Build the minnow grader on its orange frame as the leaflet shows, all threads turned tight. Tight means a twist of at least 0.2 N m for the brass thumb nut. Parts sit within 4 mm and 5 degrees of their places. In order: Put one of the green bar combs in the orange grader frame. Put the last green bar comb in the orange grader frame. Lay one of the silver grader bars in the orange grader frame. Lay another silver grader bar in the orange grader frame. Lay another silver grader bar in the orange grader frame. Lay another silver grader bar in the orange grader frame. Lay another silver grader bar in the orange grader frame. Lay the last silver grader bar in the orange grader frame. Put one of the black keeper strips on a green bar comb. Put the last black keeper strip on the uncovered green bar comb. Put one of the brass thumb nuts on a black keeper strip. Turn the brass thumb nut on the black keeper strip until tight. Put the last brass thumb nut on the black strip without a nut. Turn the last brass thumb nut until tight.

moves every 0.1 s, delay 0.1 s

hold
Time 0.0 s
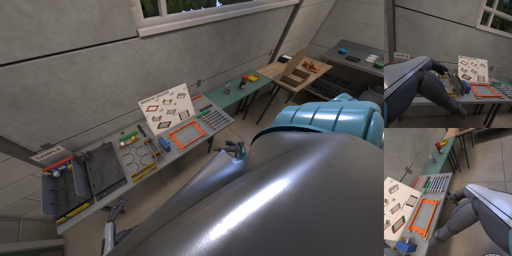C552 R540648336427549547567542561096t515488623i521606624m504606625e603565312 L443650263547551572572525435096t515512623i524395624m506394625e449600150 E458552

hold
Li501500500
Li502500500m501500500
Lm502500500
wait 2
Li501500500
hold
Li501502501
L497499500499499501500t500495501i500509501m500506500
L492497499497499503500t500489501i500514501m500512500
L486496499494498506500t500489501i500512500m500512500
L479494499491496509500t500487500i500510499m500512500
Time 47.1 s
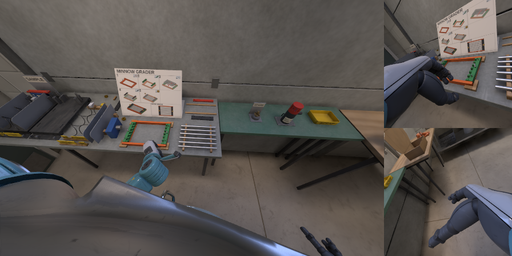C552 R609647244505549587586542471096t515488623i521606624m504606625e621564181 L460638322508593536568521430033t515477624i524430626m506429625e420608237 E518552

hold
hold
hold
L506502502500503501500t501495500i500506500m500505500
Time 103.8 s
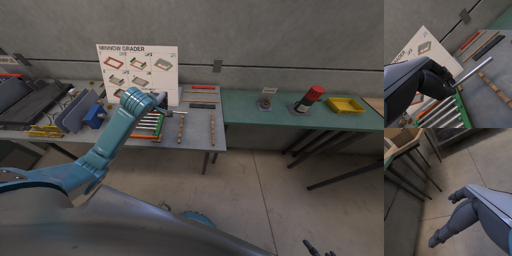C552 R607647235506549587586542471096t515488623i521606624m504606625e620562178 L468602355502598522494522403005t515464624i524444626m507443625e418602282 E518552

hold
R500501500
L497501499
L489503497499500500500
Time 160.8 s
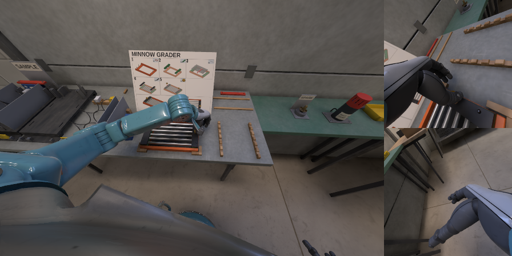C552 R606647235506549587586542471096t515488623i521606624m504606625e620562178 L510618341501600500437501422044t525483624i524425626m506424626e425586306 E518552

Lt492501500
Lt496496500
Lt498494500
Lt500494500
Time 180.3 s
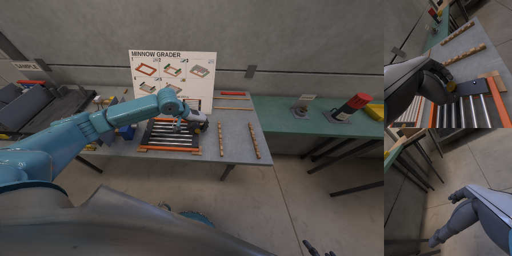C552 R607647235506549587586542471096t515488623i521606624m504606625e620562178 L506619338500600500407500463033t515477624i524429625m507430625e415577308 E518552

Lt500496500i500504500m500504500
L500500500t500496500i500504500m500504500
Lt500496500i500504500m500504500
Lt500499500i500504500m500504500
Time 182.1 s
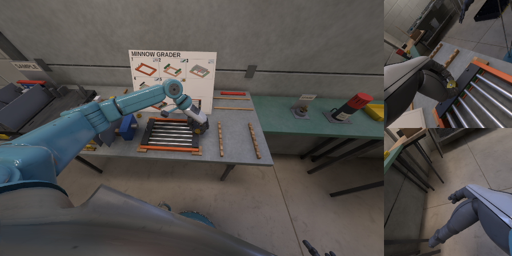C552 R606647235506549587586542471096t515488623i521606624m504606625e620562178 L506619339501600500406501535016t522468624i524435626m505439624e422572314 E518552

L500500498500523501500t491476491
L500500499500518500500
L500500499500511500500t489476491
hold
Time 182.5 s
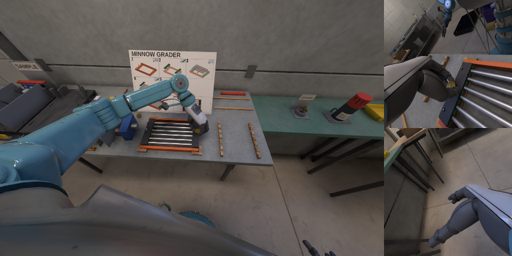C552 R606647235506549587586542471096t515488623i521606624m504606625e620562178 L506619338501600500420501560015t523468624i523436625m505439624e430571316 E518552

Lt488477490
hold
Lt495483494i499510497m500507497
Lt496494498i500503499m500502499
Lt500501500i500499500m500499500
Li500498500m500498500
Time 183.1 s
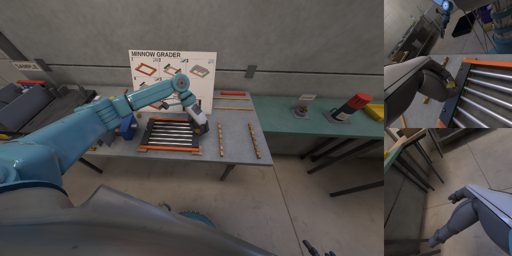C552 R606647235506549587586542471096t515488623i521606624m504606625e620562178 L506619338501600500421501561017t523469624i523436625m505439624e431571317 E518552

Lt499502500i500498500m500498500
Lt499502500i500498500m500498500
Lt498506500i500495500m500494500
Lt494509500i500495500m501491500
Lt494507500m501493500
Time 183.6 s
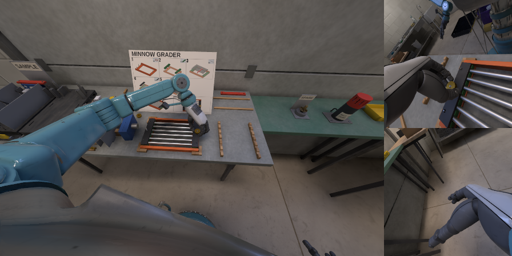C552 R607647235506549587586542471096t515488623i521606624m504606625e620562178 L506619338501600500421501562023t523472624i523432626m505435625e431571317 E518552

Lt495503500m501496501
L500498500t497500500
L500492500
L498484501501500500500
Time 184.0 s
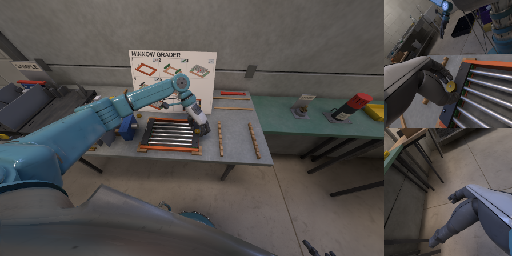C552 R607647235506549587586542471096t515488623i521606624m504606625e620562178 L506618338501600500422501562035t517478624i523429626m506428625e431571317 E518552

L491476503503498500500t499500500
L482473506505495499500
L470484511509491497500
L460497515511488496500
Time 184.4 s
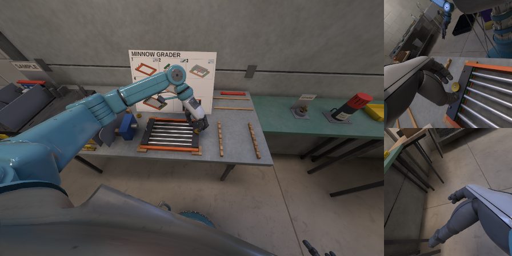C552 R606647235506549587586542471096t515488623i521606624m504606625e620562178 L503610340501600504419498559035t515478624i523429626m506428626e425568317 E518552

L453504517511487495500e447494479
L450505518510487495500
L449505518508486495500
L450505519505486496500
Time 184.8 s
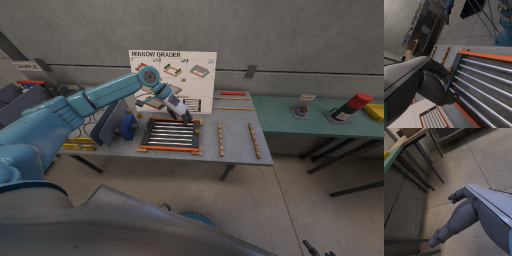C552 R607647235506549587586542471096t515488623i521606624m504606625e620562178 L484610347505598521410496543035t515478624i523429626m506428626e404565309 E518552

L450505520502486496500
L449506521499486497500
L449505521496486497500
L450505522494486498500
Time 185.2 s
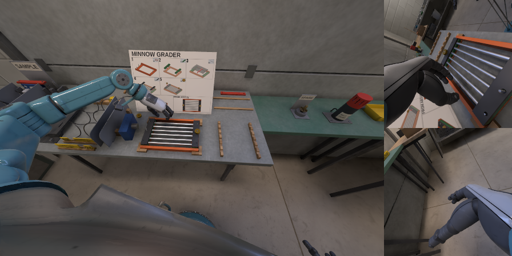C552 R607647235506549587586542471096t515488623i521606624m504606625e620562178 L463612356506596526403500523035t515478624i523429626m506428626e390561299 E518552

L451505522491486499500
L452504521489486500500
L456504520488487501500
L462504518488489502500e510498511
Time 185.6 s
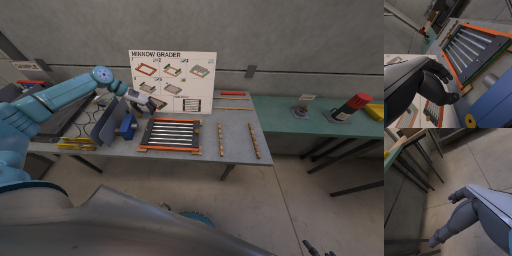C552 R607647235506549587586542471096t515488623i521606624m504606625e620562178 L441614364504599514400504502035t515478624i523429626m506428626e388560297 E518552

L472503513491492503500
L482501508494494502500
L491500504
L497500502499499501500
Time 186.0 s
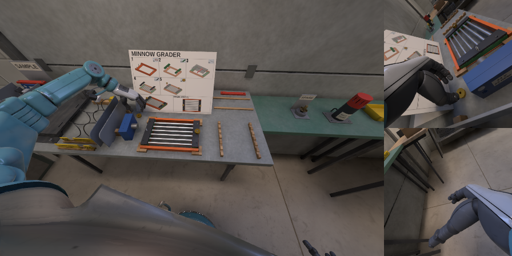C552 R606647235506549587586542471096t515488623i521606624m504606625e620562178 L429615370501600501401501489035t515478624i523429626m506428626e392559301 E518552

hold
hold
hold
hold
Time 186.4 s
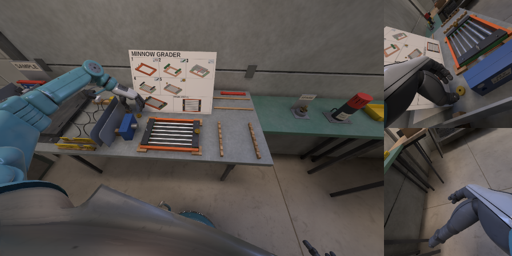C552 R606647235506549587586542471096t515488623i521606624m504606625e620562178 L428615370500600500401500488035t515478624i523429626m506428626e392559302 E518552

L500508500
L501516500
L501521500
L500520500
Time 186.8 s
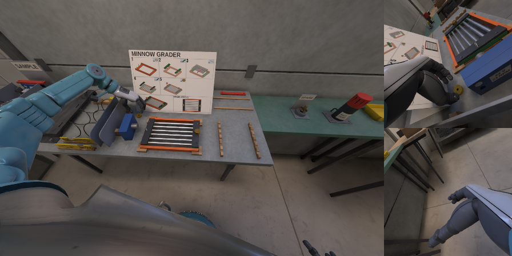C552 R606647235506549587586542471096t515488623i521606624m504606625e620562178 L428619370500600500401500488035t515478624i523429626m506428626e393561302 E518552

L500517500
L500512500
L500507500
hold
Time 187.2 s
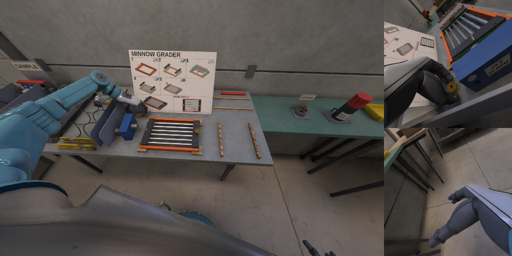C552 R606647235506549587586542471096t515488623i521606624m504606625e620562178 L428625370500600500401500488035t515478624i523429626m506428626e395564302 E518552

hold
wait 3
L501499500
hold
hold
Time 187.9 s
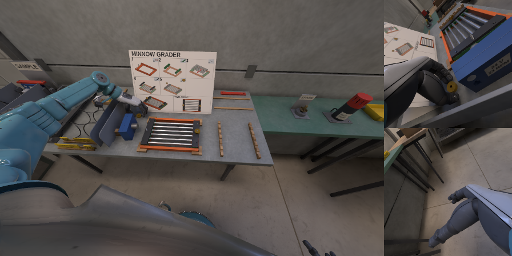C552 R606647235506549587586542471096t515488623i521606624m504606625e620562178 L428625370500600500401500488035t515478624i523429626m506428626e395564302 E518552

hold
Lt500495500i500505500m500505500
hold
Li500505500m500506500
Lt500496500i500506500m501506500
Lt500497500i500505500m501506500
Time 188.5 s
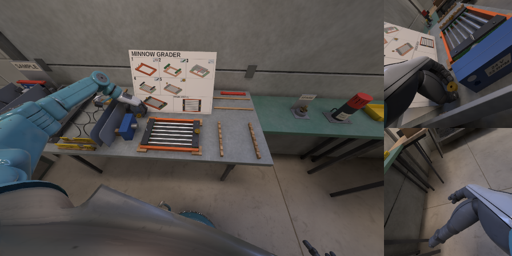C552 R606647235506549587586542471096t515488623i521606624m504606625e620562178 L428625370500600500401500488026t515474624i523433626m506433626e395564302 E518552

Lt500496500i500506500m500506500
Lt500501500i500501500m500506500
Lt500496499i500503499m500502499
Lt501489497i499505498m500503497
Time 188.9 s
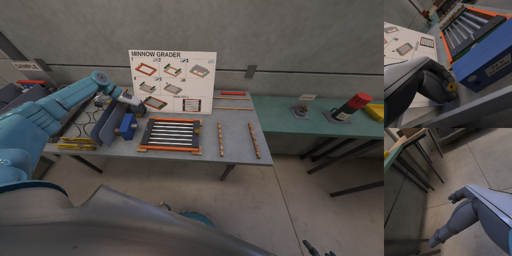C552 R606647235506549587586542471096t515488623i521606624m504606625e620562178 L428625370500600500401500488021t515473625i524437626m506438626e395564302 E518552

Lt501484496i499507498m499504497
L500495501t501488497i499505498m499504498
L500486500t501488497i499506498
L500474500i499507498m500505498
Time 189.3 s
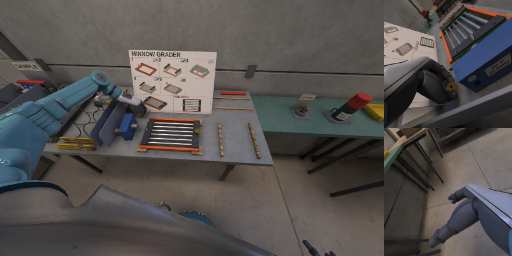C552 R606647235506549587586542471096t515488623i521606624m504606625e620562178 L428625370500600500401500488019t515472624i524437626m506438625e395564302 E518552

L500461500500498500500
L501456498500493500500t501488497
L503460494500486500500
L505472491500482500500t501486497i499508498m500506498
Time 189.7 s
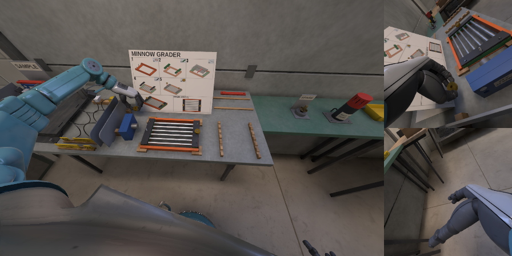C552 R606647235506549587586542471096t515488623i521606624m504606625e620562178 L428610370500600500401500484018t515472624i524437626m506438625e390558300 E518552

L506486489500481500500t502484496i499509498m500507498e479482480
L508495488501481499500
L508499487501480499500i498509497
L508500487500480499500
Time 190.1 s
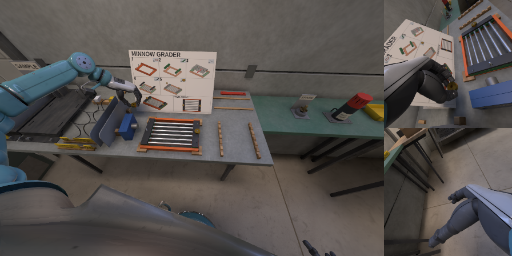C552 R606647235506549587586542471096t515488623i521606624m504606625e620562178 L431603366499600501409500458018t515471624i524437626m507439625e381550292 E518552

L508500488500481499500
L508500488500481499500
L508499488500480499500
L508499488500480499500
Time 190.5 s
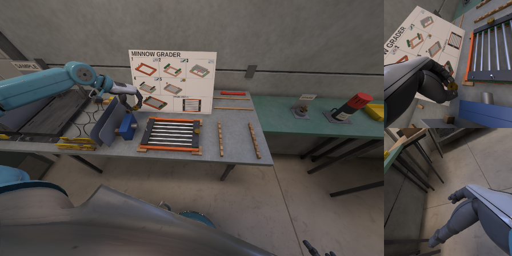C552 R606647235506549587586542471096t515488623i521606624m504606625e620562178 L434603360500600502425501434018t515471624i524438626m507439625e377545285 E518552

L508500488500480499500
L508501488500480499500
L508500488500480499500
L508500488500480500500
